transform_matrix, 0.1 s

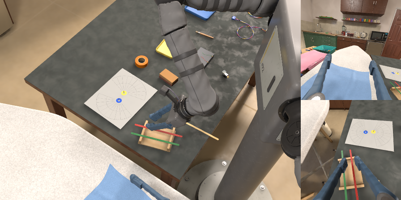R 417 18 77, 61 -10 -78, -17 -98 0, 24. L 465 361 228, 95 -31 -7, -32 -95 -5, 124. Camera 381 650 1121, 4 -57 -82, -99 -11 3
right matrix: 0.771 -0.173 0.613 0.417 -0.138 -0.985 -0.104 0.018 0.621 -0.005 -0.783 0.077; gripper: 0.024
left matrix: 0.050 -0.318 0.947 0.465 -0.071 -0.947 -0.314 0.361 0.996 -0.051 -0.070 0.228; gripper: 0.124

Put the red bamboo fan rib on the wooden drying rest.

right matrix: 0.696 -0.173 0.697 0.392 -0.118 -0.985 -0.126 0.021 0.709 0.005 -0.706 0.126; gripper: 0.023
left matrix: 0.050 -0.318 0.947 0.464 -0.070 -0.947 -0.315 0.361 0.996 -0.051 -0.070 0.228
